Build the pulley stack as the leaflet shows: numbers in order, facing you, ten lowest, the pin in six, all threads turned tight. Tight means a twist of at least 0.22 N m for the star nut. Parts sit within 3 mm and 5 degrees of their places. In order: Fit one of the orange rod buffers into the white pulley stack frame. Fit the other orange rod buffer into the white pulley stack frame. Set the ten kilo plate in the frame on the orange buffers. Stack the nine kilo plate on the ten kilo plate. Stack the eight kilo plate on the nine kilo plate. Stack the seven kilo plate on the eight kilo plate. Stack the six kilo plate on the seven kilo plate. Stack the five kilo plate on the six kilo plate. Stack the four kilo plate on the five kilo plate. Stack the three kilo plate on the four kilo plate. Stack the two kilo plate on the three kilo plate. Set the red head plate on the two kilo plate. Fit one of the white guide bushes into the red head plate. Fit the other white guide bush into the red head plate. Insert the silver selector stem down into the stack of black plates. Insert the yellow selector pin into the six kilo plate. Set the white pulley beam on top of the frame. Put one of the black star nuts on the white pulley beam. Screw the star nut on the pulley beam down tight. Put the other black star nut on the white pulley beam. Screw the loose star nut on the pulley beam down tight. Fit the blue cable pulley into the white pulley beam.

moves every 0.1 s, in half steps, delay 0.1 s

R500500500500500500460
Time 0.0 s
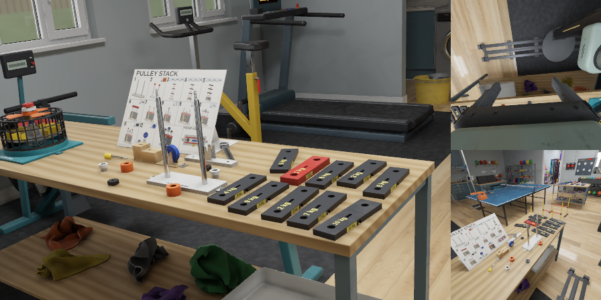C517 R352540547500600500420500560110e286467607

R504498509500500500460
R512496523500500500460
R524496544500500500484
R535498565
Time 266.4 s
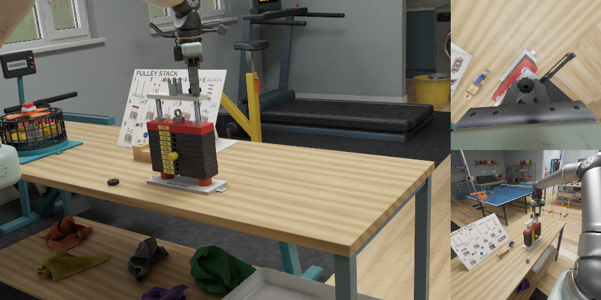C517 R475560596500600500506500400032e402476549

R500500500500600500500
R500500500500608500500
R500500500500608500500
R500500500500608500500
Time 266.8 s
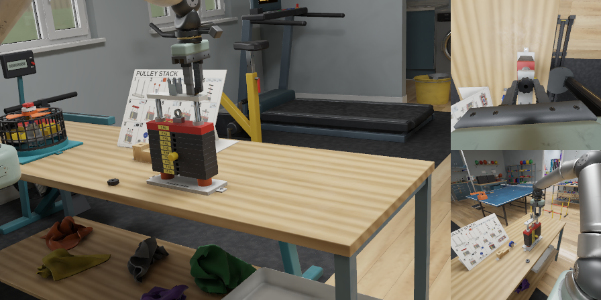C517 R475560596500600500434500425032e400473555

R500500500500610500500
R500500500500610500500
R500500500500610500500e491490522
R500500500499610498500
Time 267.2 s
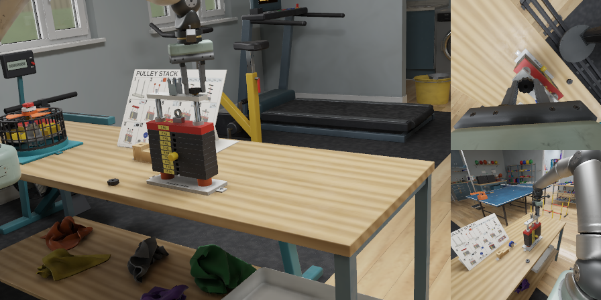C517 R475560596500600500400500499032e398470561

R502500499499610498500
R502500499500608500500
R502500499500608500500
R502500499500610500500
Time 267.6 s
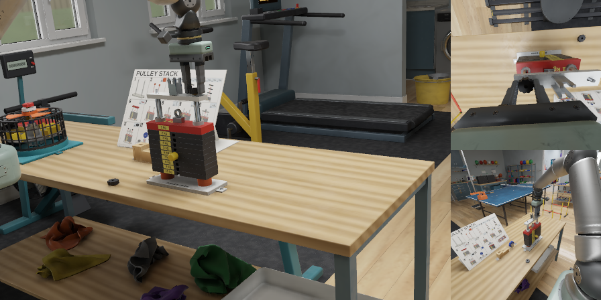C517 R475560596500600500431500573032e396468567

R502500499500610500500
R502500499500608500500e494496523
R502500499500608500500
R502500499500610500500
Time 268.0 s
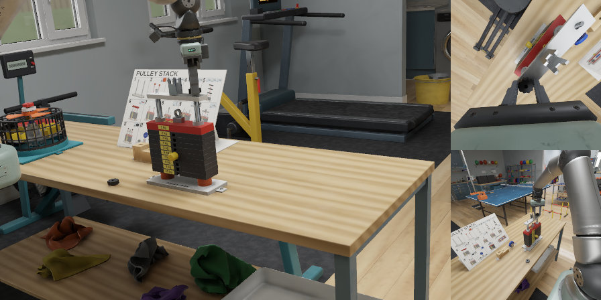C517 R475561596500600500497500600032e395468572

R502500499500610500500
R502500499500610500500
R502500499500610500500e495500521
R502500499500608500500
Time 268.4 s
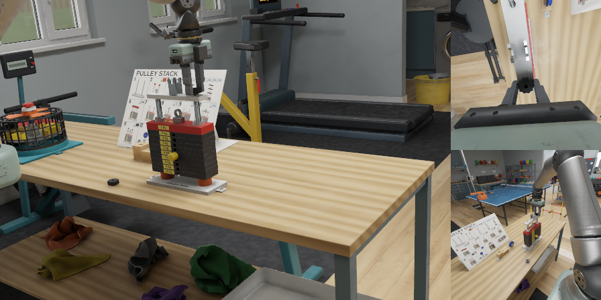C517 R475561596500600500579500561032e394467579

R502500499500608500500
R502500499500610500500
R502500499500610500500
R502500499500610500500
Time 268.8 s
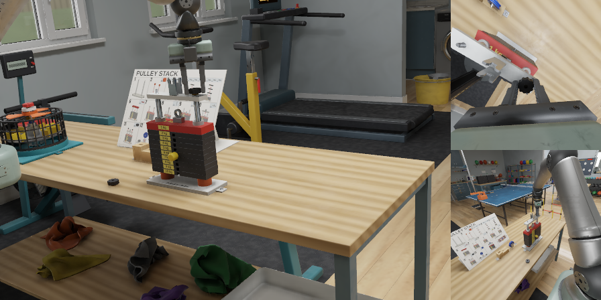C517 R475561596500600500599500484032e392467585

R500500500500610500500
R500500500500608500500e497504521
R500500500500606500500
R502500499500590500500
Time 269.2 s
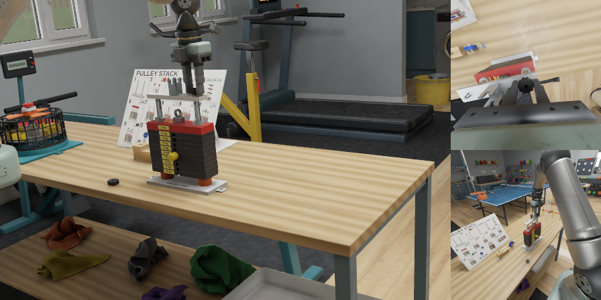C517 R475561596500600500563500422032e392468589

R500500500500566500500
R500500500500536500500
hold
hold
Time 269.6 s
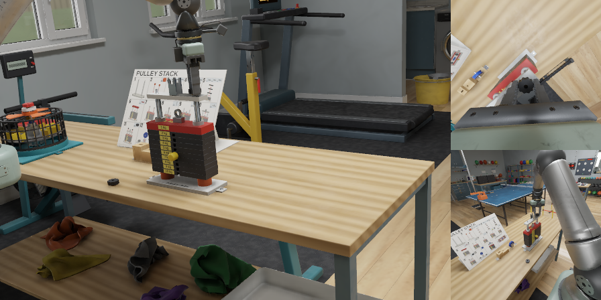C517 R475561596500600500527500404032e391469593

R500500500500500500514
R500498500
hold
hold
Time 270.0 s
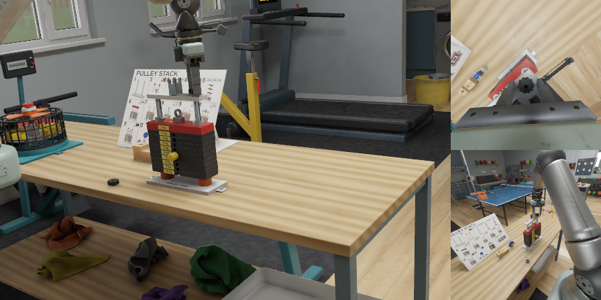C517 R475560596500600500526500404046e391469593

R500500500500496500500
R500500500500474500500
R500502500500448500500
R500502500500420500500
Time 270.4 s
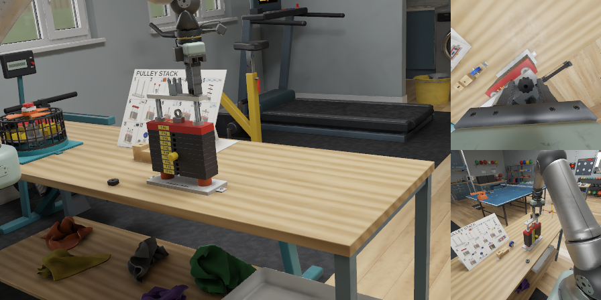C517 R475560596500600500545500411046e391469591

R499500498500400500500
R500500500500392500500
R500500500500392500500
R500500500500392500500e508498467
